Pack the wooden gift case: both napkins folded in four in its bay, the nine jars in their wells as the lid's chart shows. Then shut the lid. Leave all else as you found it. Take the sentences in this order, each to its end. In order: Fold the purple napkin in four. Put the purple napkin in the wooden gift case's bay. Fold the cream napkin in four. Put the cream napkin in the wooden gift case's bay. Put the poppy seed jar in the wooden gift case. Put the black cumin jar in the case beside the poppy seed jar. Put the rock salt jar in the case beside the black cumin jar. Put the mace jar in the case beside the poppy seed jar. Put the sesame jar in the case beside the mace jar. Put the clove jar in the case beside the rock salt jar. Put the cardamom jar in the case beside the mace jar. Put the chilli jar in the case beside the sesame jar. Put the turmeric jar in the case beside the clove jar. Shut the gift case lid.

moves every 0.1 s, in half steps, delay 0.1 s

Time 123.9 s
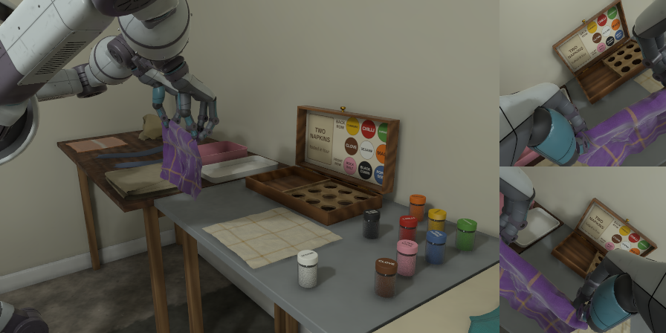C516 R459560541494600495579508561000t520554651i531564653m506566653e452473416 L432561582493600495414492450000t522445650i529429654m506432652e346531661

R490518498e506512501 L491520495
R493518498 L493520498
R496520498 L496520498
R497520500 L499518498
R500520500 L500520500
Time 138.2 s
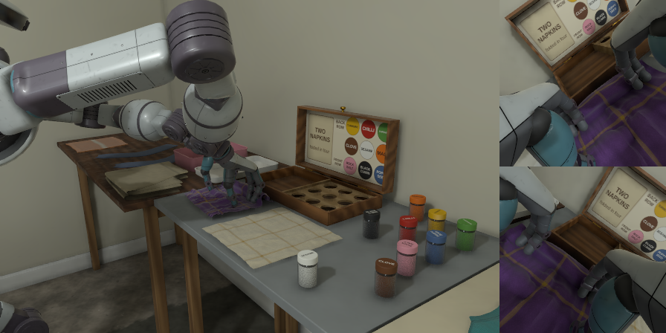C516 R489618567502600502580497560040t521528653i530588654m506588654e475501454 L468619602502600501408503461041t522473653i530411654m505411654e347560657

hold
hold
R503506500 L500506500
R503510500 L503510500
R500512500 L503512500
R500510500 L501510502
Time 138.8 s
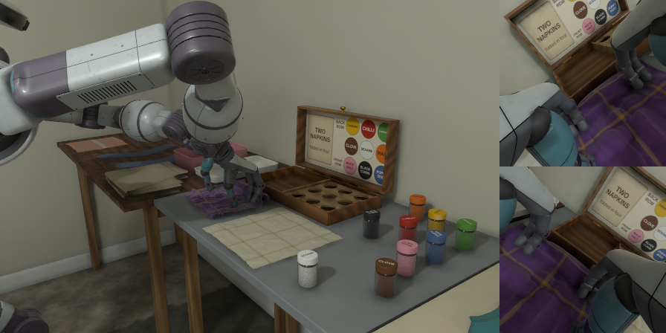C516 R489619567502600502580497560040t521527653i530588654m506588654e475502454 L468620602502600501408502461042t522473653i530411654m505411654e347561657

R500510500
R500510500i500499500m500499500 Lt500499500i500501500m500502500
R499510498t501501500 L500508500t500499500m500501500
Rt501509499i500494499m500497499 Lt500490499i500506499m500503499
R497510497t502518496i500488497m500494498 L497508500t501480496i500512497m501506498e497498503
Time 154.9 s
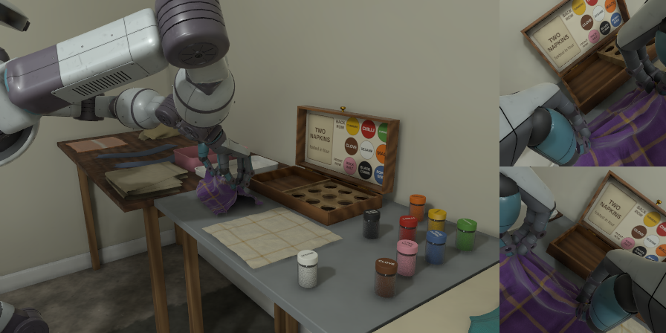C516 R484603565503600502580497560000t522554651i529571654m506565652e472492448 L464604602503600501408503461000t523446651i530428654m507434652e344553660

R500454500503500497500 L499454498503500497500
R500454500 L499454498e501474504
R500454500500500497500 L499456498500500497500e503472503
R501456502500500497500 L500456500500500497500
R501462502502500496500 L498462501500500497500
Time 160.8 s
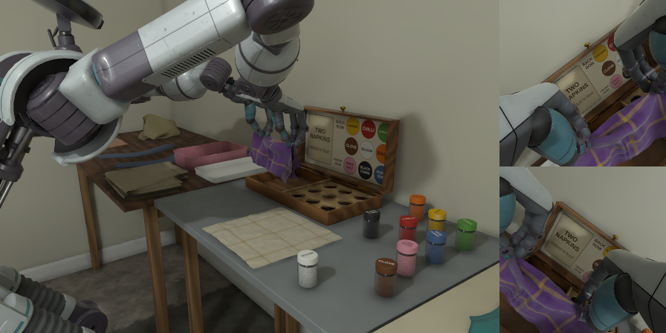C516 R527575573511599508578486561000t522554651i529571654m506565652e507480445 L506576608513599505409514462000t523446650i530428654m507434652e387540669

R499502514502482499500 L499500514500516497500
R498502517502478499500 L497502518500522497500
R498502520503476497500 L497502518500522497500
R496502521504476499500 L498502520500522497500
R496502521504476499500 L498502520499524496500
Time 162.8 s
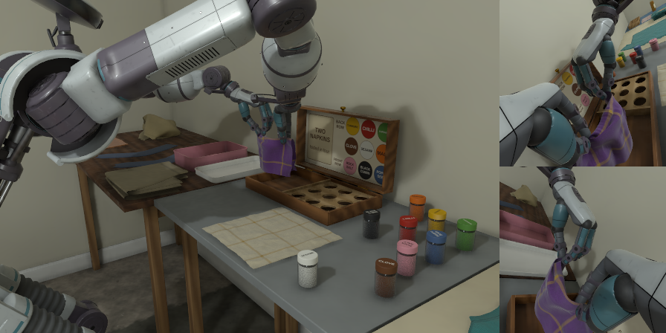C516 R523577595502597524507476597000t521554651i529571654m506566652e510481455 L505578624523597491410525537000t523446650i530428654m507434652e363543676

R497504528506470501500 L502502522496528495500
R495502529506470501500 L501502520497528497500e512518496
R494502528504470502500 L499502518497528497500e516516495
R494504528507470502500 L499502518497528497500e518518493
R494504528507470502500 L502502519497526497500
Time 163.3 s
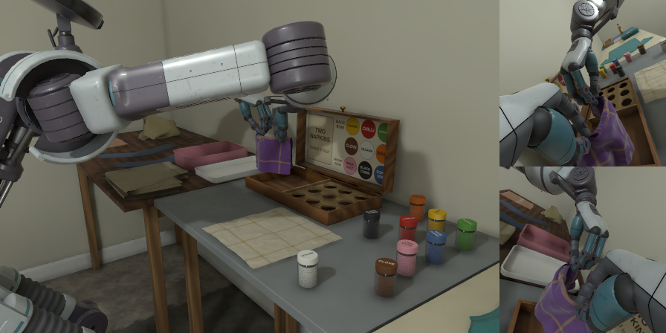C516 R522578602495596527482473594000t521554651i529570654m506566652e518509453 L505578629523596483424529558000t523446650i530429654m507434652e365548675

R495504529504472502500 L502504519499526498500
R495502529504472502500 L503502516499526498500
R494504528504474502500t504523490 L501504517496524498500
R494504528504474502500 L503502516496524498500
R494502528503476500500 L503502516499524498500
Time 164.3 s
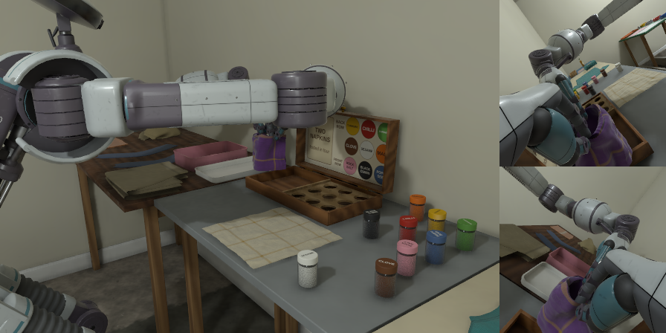C516 R518579617479594527443466575000t521553651i529570654m506566653e522531476 L506579637516594469456535583000t523446650i530429654m507434652e380555670

hold
hold
hold
hold
R501500502
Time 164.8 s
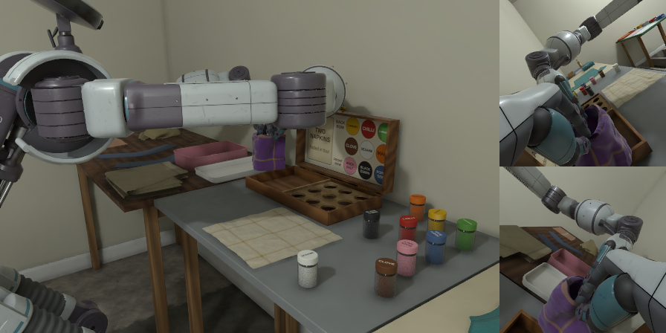C516 R518579616479594527443466574000t521553651i529570654m506566653e522531477 L506579637516594470456534583000t523446650i530429654m507434652e380554670

hold
hold
hold
hold
hold
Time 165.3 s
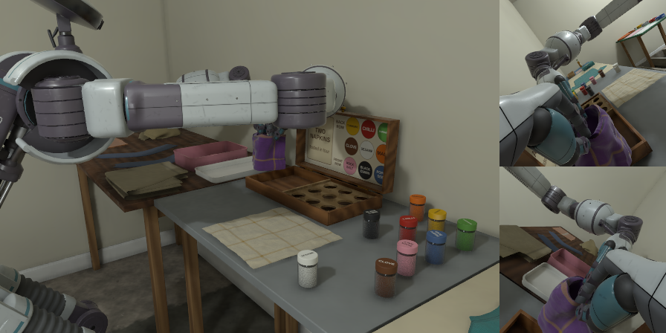C516 R518579617479594527443466574000t521553651i529570654m506566653e522531477 L506579637516594470456534583000t523446650i530429654m507434652e380554670

R500516500504500502500
R502532499507500505500 L500498497501500502500
R502540496509500508500 L503498495503500503500
R503536495511500507500 L505498493504500502500
R503534495511500507500m500494497 L504500492504500502500
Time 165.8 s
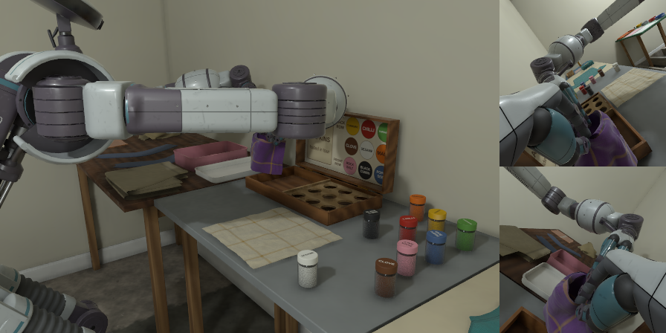C516 R518585616475592531444460573000t521553651i529570654m506566653e522536476 L506579636515595471456533583000t523446650i530429654m507434652e381554670

R503530495508500507500 L502500490
R503528495507500505500 L505502491501500502500
R505526491e498516491 L507502489504500502500
R510524487503500503500e498504488 L510504484
R512522483503500503500e500500490 L512502480504500502500
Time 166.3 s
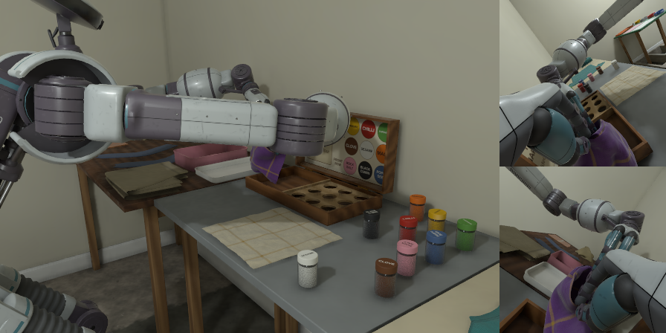C516 R520593614471588537446453570000t521553651i529570654m506566653e521544472 L508579633514596474455529584000t523446650i530429654m507434652e383552669

R514524479503500503500e500502487 L512506477
R517520476504500502500e500500484 L515504475503502500500
R519520472t504524489e499500480 L517508473504500502500
R517516473501500502500e499500483 L518506475
R512508483501500502500e500500490 L512504483
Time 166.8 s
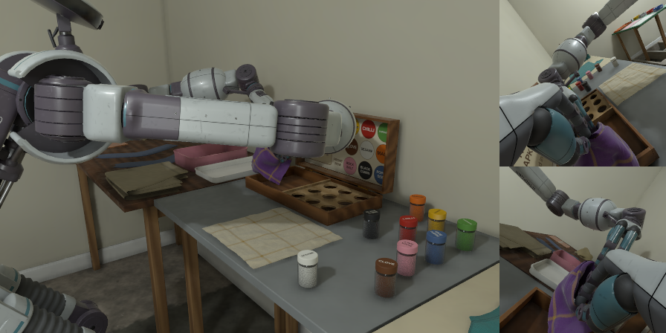C516 R524598609470587539447451569000t521553651i529570654m506566653e521545469 L511581628512597477455526585000t523446650i530429654m507434652e386552668

Re500500497
R498500501
hold
hold
hold
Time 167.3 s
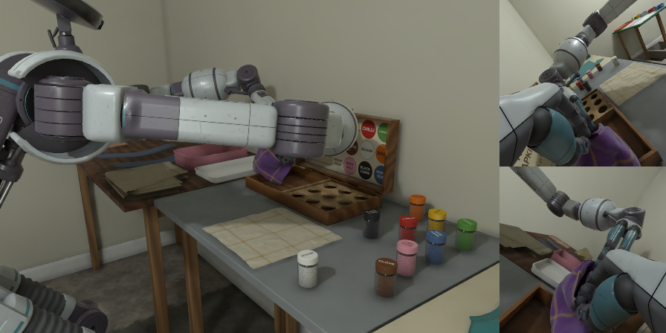C516 R524598608469587539447450569000t521553651i529570654m506566653e521545468 L512581626512597477455526585000t523446650i530429654m507434652e388552667

hold
hold
R493478511 L493498511495500497500
R486456521 L488498520488500494500
R481446528501500502500 L483498527484500493500
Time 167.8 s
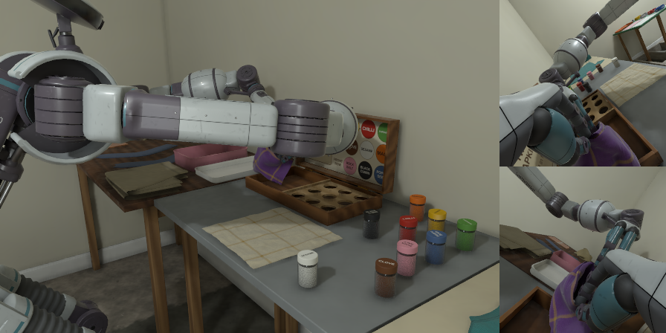C516 R523594609469587539447450569000t521553651i529570654m506566653e521542469 L511581628514595473455530584000t523446650i530429654m507434652e386554668

R480452526 L481500528482500491500
R483460527 L483502527484498490500
R483466527 L483502527485498491500e471522505
R480476529503500500500 L483502527484498493500e473518504
R478484530 L483502529484498493500
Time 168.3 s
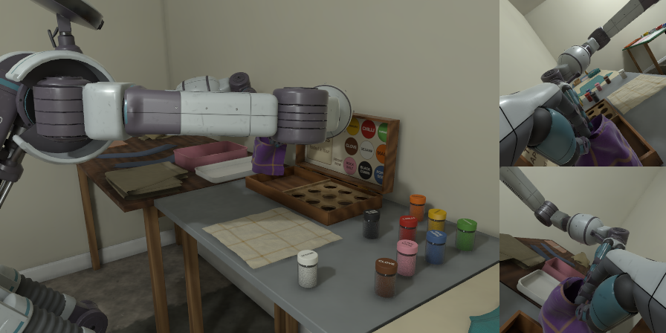C516 R518584617469586540447449568000t521553651i529570654m506566653e522538473 L507580634522589460457546578000t523446650i530429654m507434652e379561669

R477492532501500502500 L480504529485500491500
R476496534501500502500 L477504532487500493500
R475498539 L476506534488498494500
R473498540501500502500 L478508536488498494500
R477498532 L480510529487498493500
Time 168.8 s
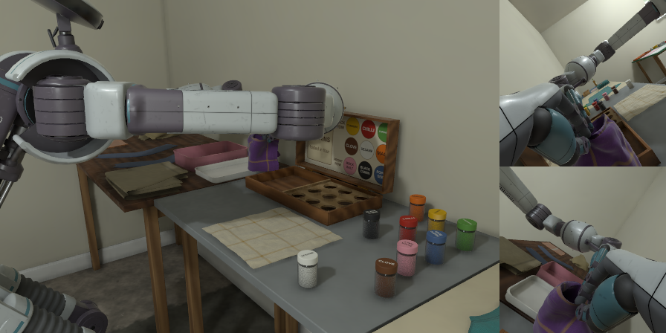C516 R512582626468585541448448568000t521553651i529570654m506566653e522538480 L502581642528582450460558571000t523446650i530429654m507434652e372567669

R483502524503500500500 L485510520487498493500
R490506513 L492514512e492512499
R495514507 L497518505496500498500e497506500
R498522504 L500524503
R498528504 L500530500
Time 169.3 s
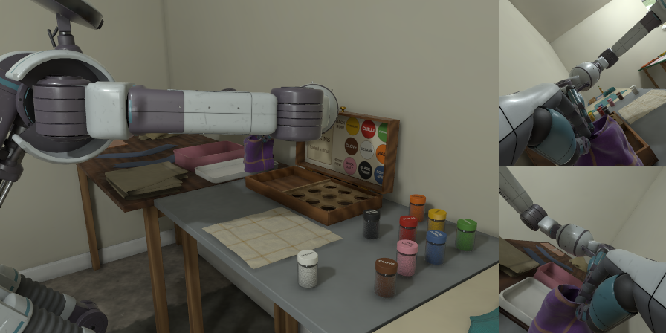C516 R509585630468585542448447567000t521553651i529570654m506566653e521540483 L499585645532577445461564567000t523446650i530429654m507434652e369571668

R500520503 L500520500
R500508500
hold
hold
hold
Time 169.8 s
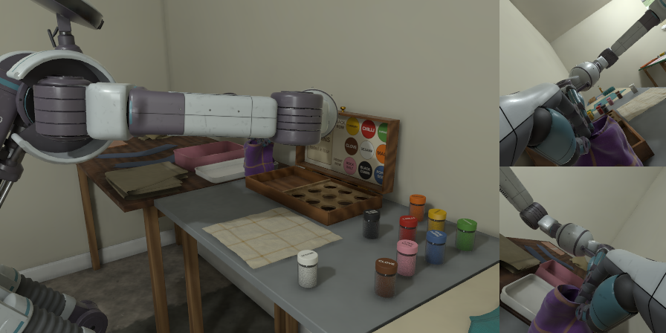C516 R509588630468585542448447567000t521553651i529570654m506566653e521542484 L499588645532577445461564567000t523446650i530429654m507434652e369572668

L501500502499500498500
hold
L500500500
hold
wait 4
R510504487 L509502485
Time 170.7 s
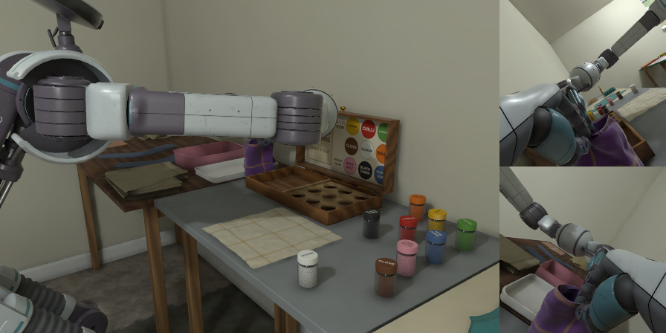C516 R509588630468585542448447567000t521553651i529570654m506566653e521542484 L499588645532577444462564566000t523446650i530429654m507434652e369573668

R519510472 L519506472
R524514466497500500500 L522508464
R522514467 L524508466e516502495
R519514469 L520510471
R517518471499500498500 L519510472
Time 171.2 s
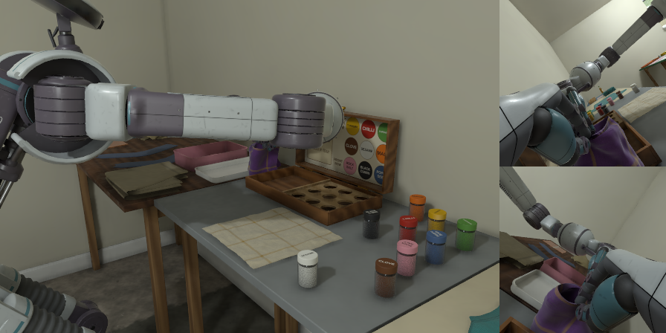C516 R514591622468585541448448568000t521553651i529570654m506566653e521543478 L505589637532577444462564566000t523446650i530429654m507434652e373574666

R519520472 L517512473
R518520475497500497500 L517512473499500498500
R515522475 L515516475496500498500
R514524476496500498500 L514516476
R515526475 L515516477497500497500
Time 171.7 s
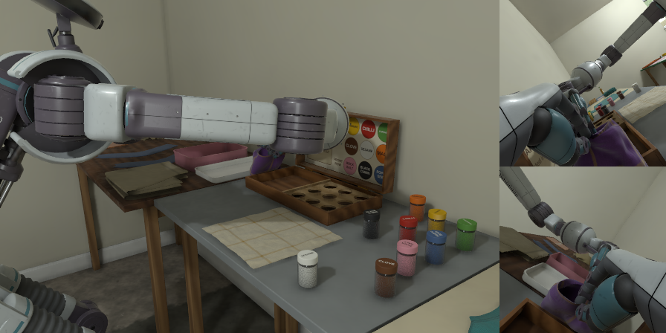C516 R518597615470587539447450569000t521553651i529570654m506566653e521544473 L509593630533575443462566565000t523446650i530429654m507434652e376578663

R515524477496500498500 L515514477e512508493
R515526477 L515516477497500500500e512506493
R515524477497498497500 L517514476
R515524477e500498490 L517516476
R515522477496500498500e501494492 L517514476
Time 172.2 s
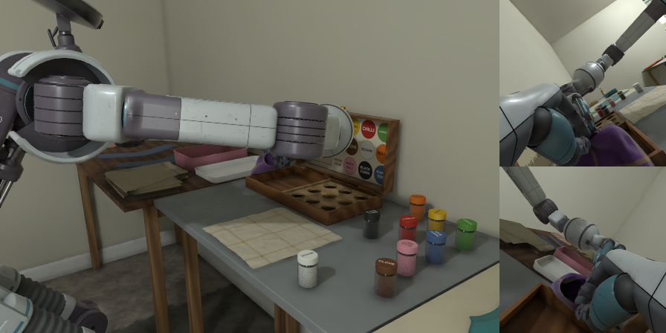C516 R522603609471588537446453569000t521553651i529570654m506566653e521545470 L513597624533574442463567564000t523446650i530429654m507433652e380580661

R515524477e500496490 L514512479
R515524477497500497500e500500490 L512510477
R514522479497500497500e500500490 L514510476
R512520480e500500490 L514508479
R508512488 L508504488
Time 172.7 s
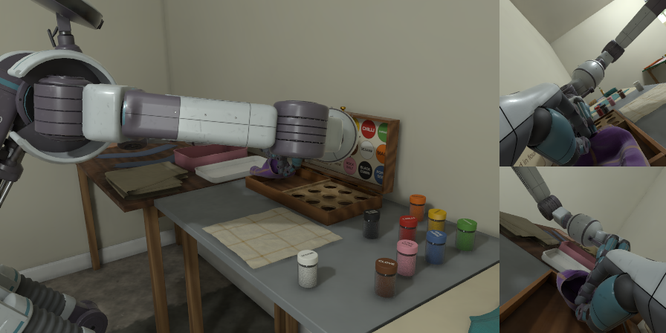C516 R526609604472589535445455571000t521553651i529570654m506566653e521545468 L517600619533574442463567564000t523446650i530429654m507433652e382582659

hold
L500500500
hold
hold
R505506491499500498500 L505502491
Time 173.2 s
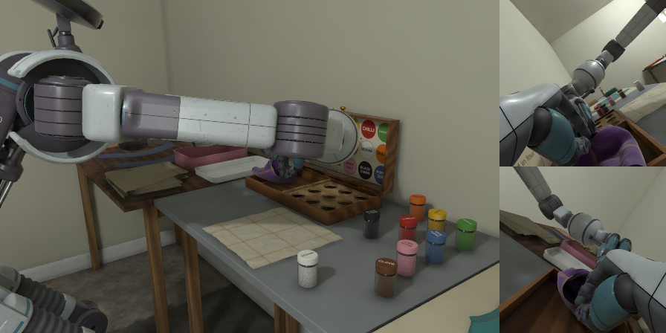C516 R527610603473590535445455571000t521553651i529570654m506566653e521545467 L517600618533574442463567564000t523446650i530429654m507434652e383582658

R510514484 L512504483
R514518479496500498500 L515506477
R514518479 L514506479
R512514480 L512504480
R512514480499502498500 L512504480
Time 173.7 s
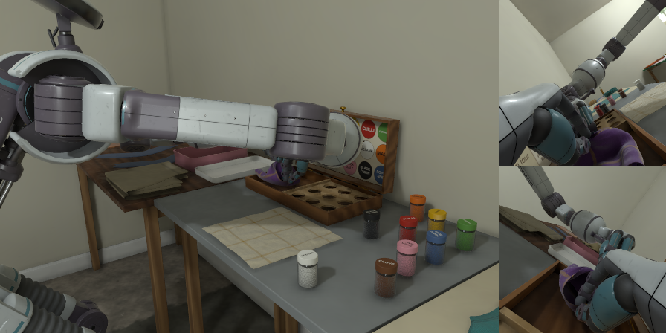C516 R529613598474591533445458572000t521553651i529570654m506566653e521546465 L520601613533574442463567564000t523446650i530429654m507433652e386583657

R513512481e500492490 L514504479e510496497
R512512483499502498500 L514504479e510496497
R512510483 L512502480
R510510484497500500500 L511504481
R507506489 L507502489
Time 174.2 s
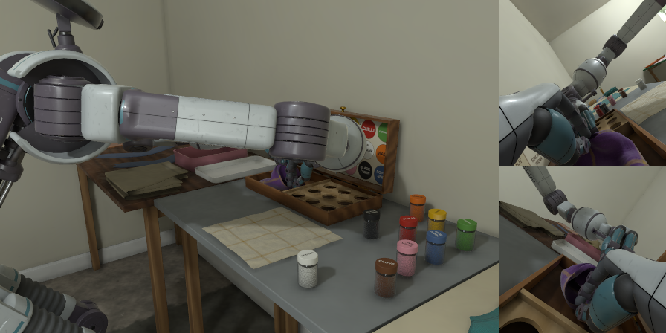C516 R533617593475591533445459573000t521553651i529570654m506566653e521545462 L524602607533574442463567564000t523446650i530429654m507433652e389584655

hold
hold
hold
hold
R502498499t504524490 L497498503
R502494499t503516493i500485494m500497498 L497498505
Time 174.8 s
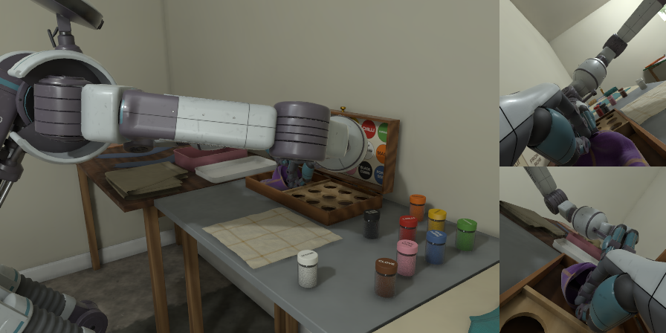C516 R533617593475591532445459573000t521553651i529570654m506566653e521545462 L524602607533574442463567564000t523446650i530429654m507433652e389584655

R502492499t501501499i500496498m500503500 L495498507
R500492500t500493502i501500500m500504502 L497498505
R500492497t500488502i500505500m500508502
R502492496i500503500m500505501 L500500500501500502500
R503490495t500491501i500505500m500505500
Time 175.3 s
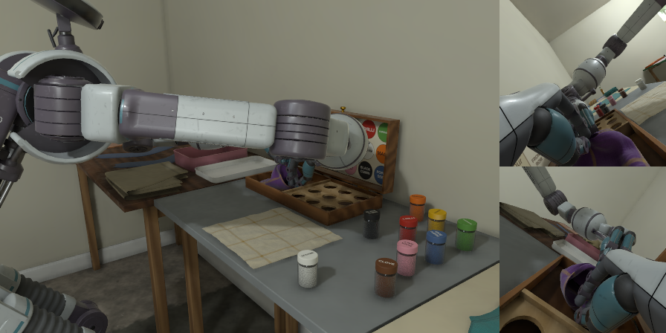C516 R533615592475591532445459573007t521546652i530573654m506573654e521544461 L523602608533574442463567564000t523446650i530429654m507434652e389583655

R505490493500502500500t501489501i500505500m500505500
R507484489t501489501
R509478485499504498500t501491501i500501500m500501500 L502500499
R512474483497504497500t500492501i500501500m500501500 L502500499503500500500
R513472481497506497500
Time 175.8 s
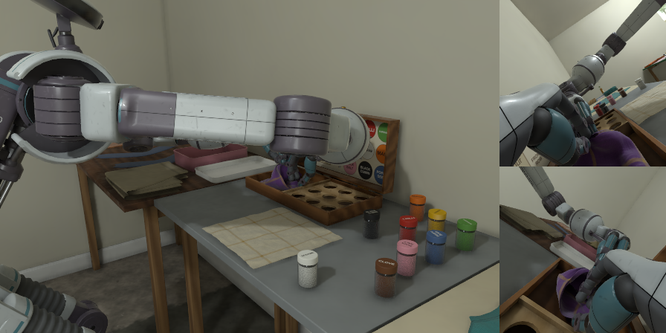C516 R535610590477592532446461575019t522537653i530577654m506577654e521540458 L523602608533575443463566565000t523446650i530429654m507434652e389583655

R512472480499506498500
R512472477497506500500t500495500i500502500m500502500 L502500499
R511472476496510498500t500499500 L502500496504500502500
R513470474495514497500t500502499i500503500m500502500 L503502495507500505500
R512470470495518497500t500503500 L504502492509500505500
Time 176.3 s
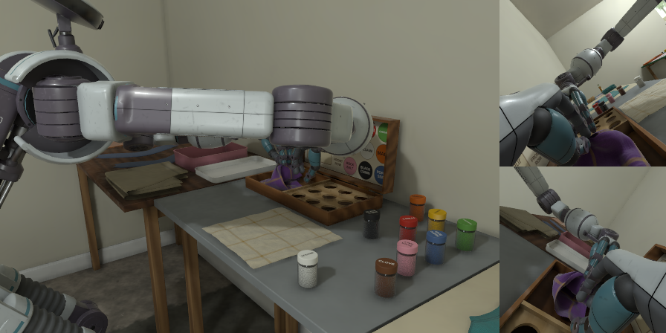C516 R539602584482593530452464580027t522533653i530580654m506580654e520534450 L524602608532577445462564567000t523446650i530429654m507434652e389582656

R512470467493520498500t500501500i500502500m500502500 L507504489508500504500
R514472463493520498500m500502500 L510506487508500504500
R514472460493518498500t500498500i500502500m500503500 L510510487508500507500
R516472456495518497500 L511510486509500505500
R516472459495518497500 L510510484508500504500
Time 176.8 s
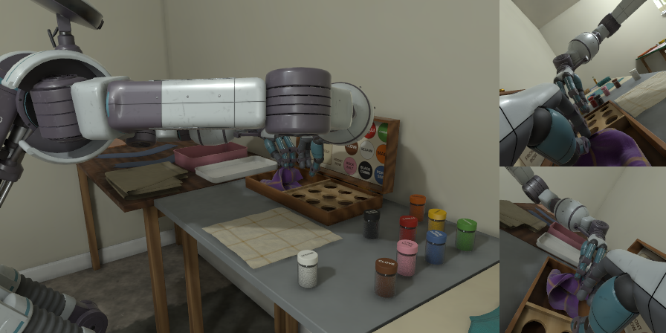C516 R542596575488595528465470589029t522533653i530583654m506583654e517527440 L526604605528582450459557571000t523446650i530429654m507434652e392579656

R509482472 L507504489
R502492490497504500500 L502502496
hold
hold
hold
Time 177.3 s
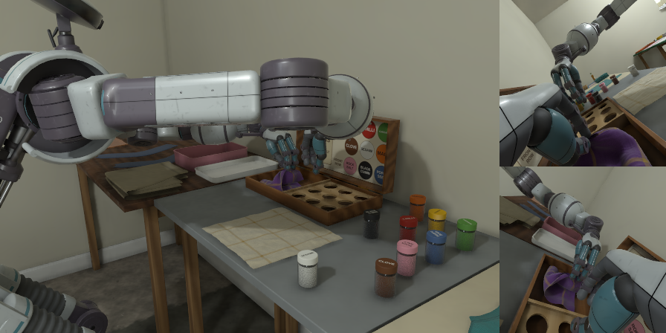C516 R544593570491596526471472592031t521532653i530583654m506584654e515523433 L527605604527584453458555573000t523446650i530429654m507434652e394578655

hold
hold
R500500500 L500500497
hold
hold
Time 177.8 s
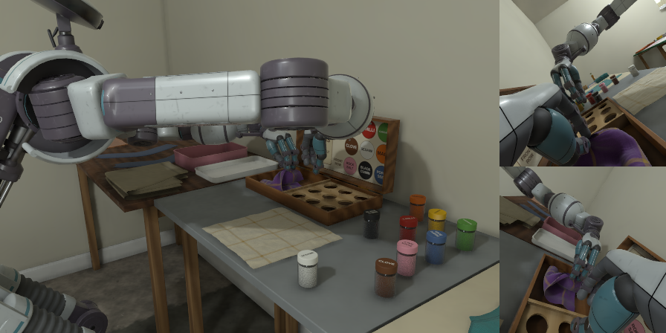C516 R544593570491596526471472592031t521532653i530583654m506584654e515523433 L527605603527584453458555573000t523446650i530429654m507434652e394578655

hold
L502506490507500505500e508482504
L508514481513500507500e518472503
L514514476516500507500
L512516477515500509500
L509516480515500509500
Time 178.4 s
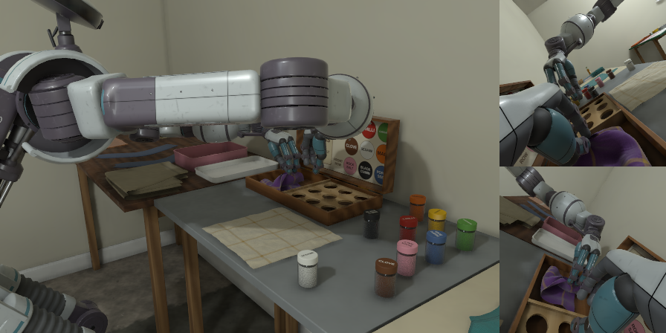C516 R544593570491596526471472592031t521532653i530583654m506584654e515523433 L528608600523589460456546577000t523446650i530429654m507434652e398573655

R500500500 L508516481515500509500
L508514481515500509500
L509514482515498509500
L507514484515498509500
L507514484515498509500
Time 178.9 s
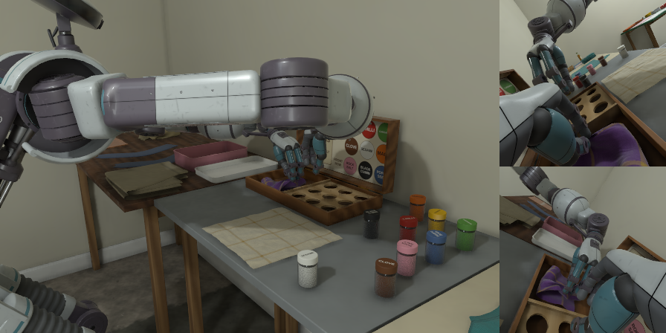C516 R544593570491596526471472592031t521532653i530583654m506584654e515523434 L530612596516594471453533582000t523446650i530429654m507433652e403569654

L505514483513498507500
L504514486513498507500e516474497
L502508493e512480498
hold
R500500500
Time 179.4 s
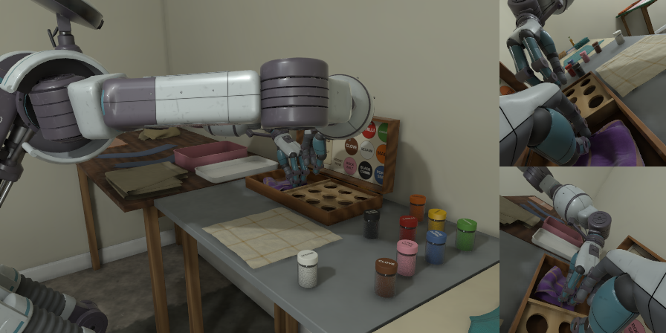C516 R544593570491596526471472592031t521532653i530583654m506584654e515523433 L531616593510598482450521584000t523445650i530429654m507433652e407563653

hold
hold
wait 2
L501500502
hold
hold
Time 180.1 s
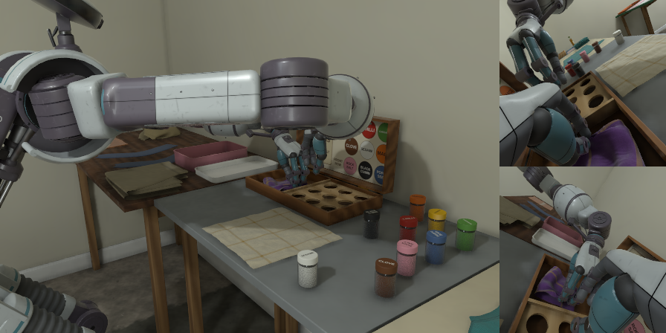C516 R544593570491596526471472592031t521532653i530583654m506584654e515523433 L531616593511598482450521584000t523445650i530429654m507433652e407563653

hold
R500498490499504498500t500499500i500501500m500501500 Lt502481492i499517493m500504498
R498498481497508500500t500498500i500502500m500502500 Lt500493497i499510496m499500500
R498496476497512500500 L498498501t499507502i499501500m499494502
R498498476497512500500i500502500 Lt499511503i499499501
R497498477497512500500t500499500 L498496501t499516503i500495500m500491502
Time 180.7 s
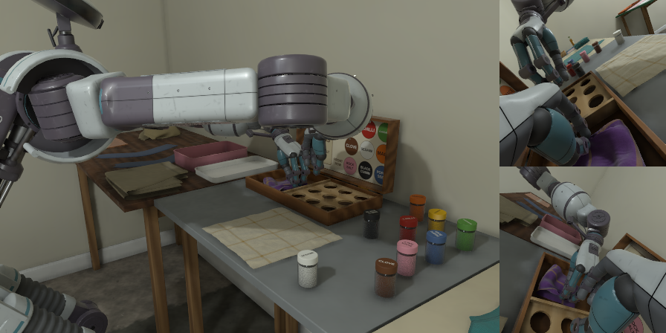C516 R544592567493597525476474593034t521531653i530585654m506585654e514522430 L531616593511598482450521584000t522447651i530429654m506432652e407563653

R498498476497512500500t500498500m500501500 L498494501t500508501i500498500m500498501
R498498476497512500500i500501500 L500490503t500505501i500496500m500496501
R498496476497512500500i500502500m500502500 L498488501t500501500i500499500m500499500
R497498477496512501500i500501500 L498484501t500504500i500495500m500495500
R498498478496512501500t500498500i500501500m500502500 L498482501t500500499i500499500m500499500
